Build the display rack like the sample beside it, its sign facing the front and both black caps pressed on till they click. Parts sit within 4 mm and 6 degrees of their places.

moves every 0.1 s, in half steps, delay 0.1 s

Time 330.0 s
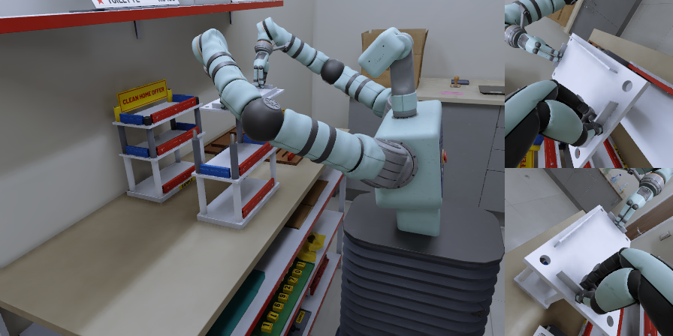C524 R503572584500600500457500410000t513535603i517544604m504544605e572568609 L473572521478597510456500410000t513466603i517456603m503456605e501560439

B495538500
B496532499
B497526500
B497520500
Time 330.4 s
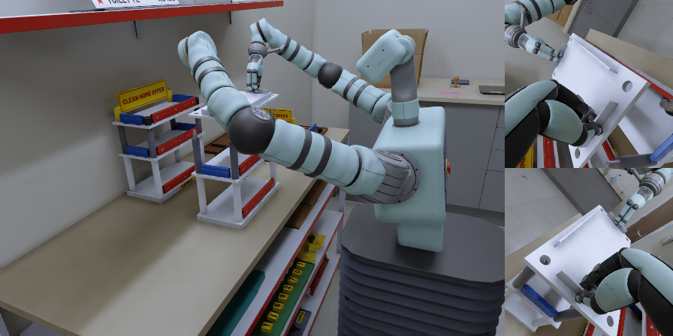C524 R497572567500600500457500410000t513535603i517544605m504544605e566568592 L468572504478597510456500410000t513466604i517456603m503456605e496560423

B498514500
B499507500
hold
hold
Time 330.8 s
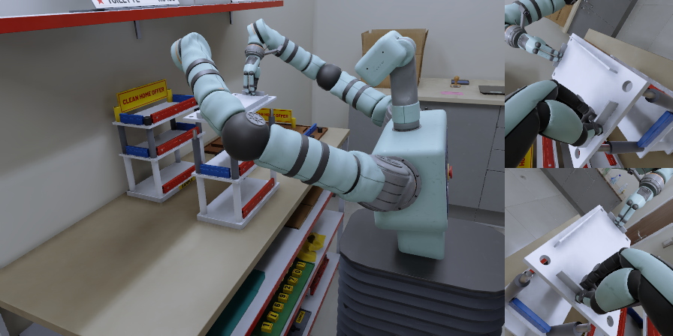C524 R495572561500600500457500410000t513535603i517544605m504544605e564568586 L466572498478597510456500410000t513466604i517456603m503456605e494560416

R509510509499500498500 L507506510499500498500
R511520510498502496500 L508516512498500496500
R509522505 L507522505
R506522499 L504522500
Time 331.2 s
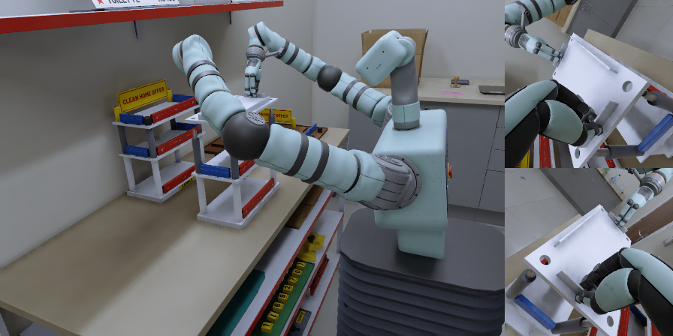C524 R497575563501600499456500410000t512535604i517544604m504544605e565570588 L467575500479597510456499410000t513466604i517456603m503456605e493561417

R504512498 L503512496
R504500498
hold
hold
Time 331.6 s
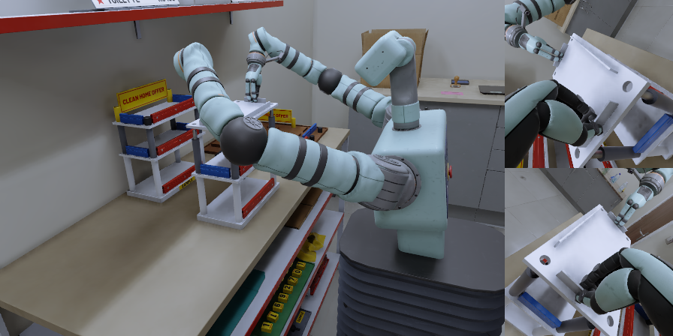C524 R497579563502600499456500410000t512535603i517544604m504544605e566572589 L467578500480597510456500410000t513466604i517456603m503456605e493563416

L504496498
R503498496 L502500495
R501500493 L501502493
R501502493 L501504493
R503504496 L502506495
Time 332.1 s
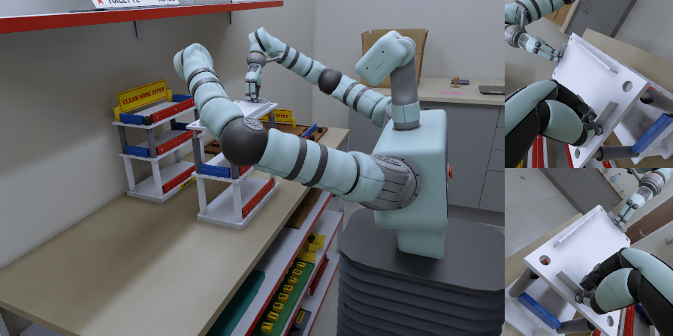C524 R497579563502600499456500410000t512534604i517543604m504544605e566572589 L467579500479597509456499410000t513466604i517457603m503457605e492563415

R504506498 L504506498
R504508500 L504506498t503470483m502516490
R504508500 L504506498
R504506498 L504506498
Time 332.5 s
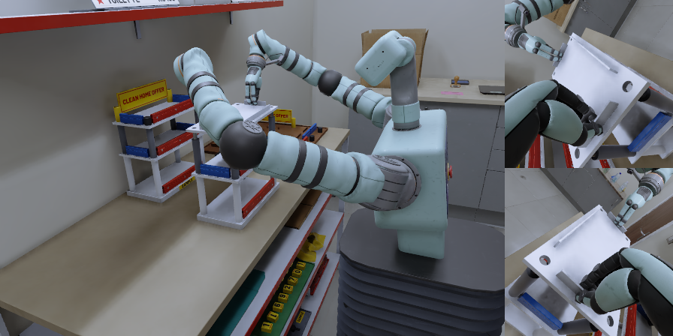C524 R496581562502600499456500410000t512535603i517544605m504544605e566574590 L467581499480597510456500410000t513466604i517456603m503456605e492564414

R504506498 L504506498
R504506498 L504506498
R504506498 L502508499
R504506498 L502508499
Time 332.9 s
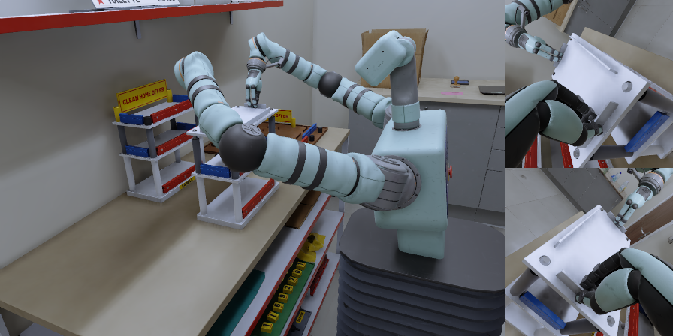C524 R496584562502600499456500410000t512534604i517544604m504544605e567575591 L467584499480597510456500410000t513466604i517457603m503457605e492566414

R504506498t505531482i498478488 L504506498
R504506498 L504506498
R504508498 L504506498
R504508498 L504506498
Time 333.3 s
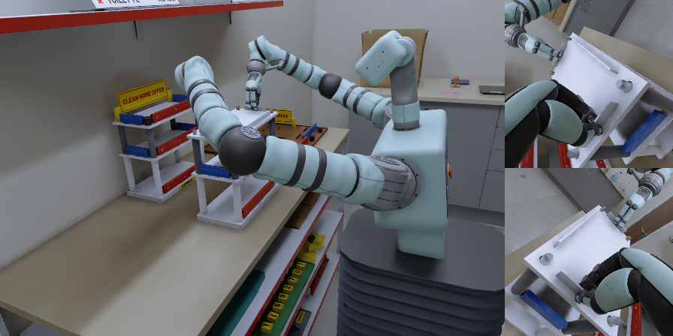C524 R496586562501600499456500410000t513534604i518543605m504544605e567577592 L467586499479597509456499410000t513466604i517457603m503457605e491567413

hold
hold
R502498499 L502498499
hold
Rt503527485i498481489m500491495 L502498499500500500500t502474487i500514493m502514492
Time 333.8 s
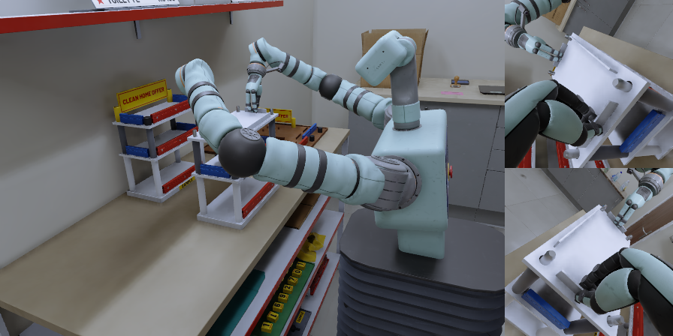C524 R496587562502600499456500410000t513534604i518543605m504544605e567578592 L467587499479597510456500410000t512466604i517457603m503457605e491567413

Rt501512495i499492496m500496498 Lt501488496i500506497m501506497
Rt500499500i500501500m501500500 Lt500501500i500499500m500499500
Rt500499500m501501500
Rt500499500i500502500m500502500 Lt500501500i500498500m500498500
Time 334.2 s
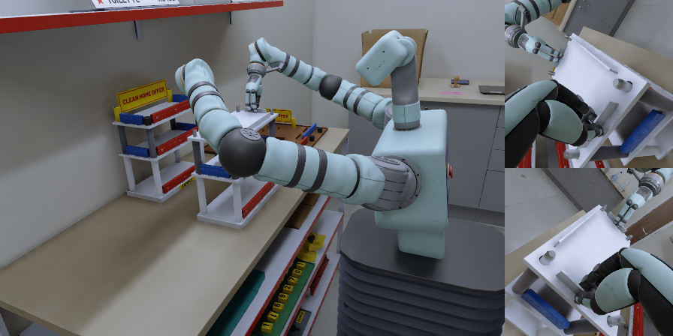C524 R496587562502600499456500410000t513533604i518545605m503545605e567578592 L467587499480597510456500410000t512468604i517455603m503456606e491567413

Rt500499500i500502500m500502500 Lt500502500i500498500m500498500
Rt500496500i500505500m500505500 Lt500505499i500495500m500495499
Rt500492500i500508500m500507500 Lt500507500i500491502m500491500
Rt500491500 Lt500508500i501492502m500493500
Ri500504500 Lt500504501
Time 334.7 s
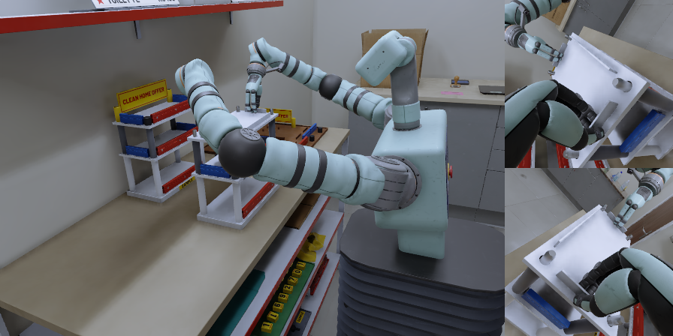C524 R496587562502600499456500410008t513529604i518549605m503550605e567578592 L467587499480597509456500410008t512472604i517451603m503451605e491567413

Rt500498500 Li501495502m501499500
R504496500t500501500 Li501495502
R504494500 Li501494502
R503480501 L504494500t500499500i501494501
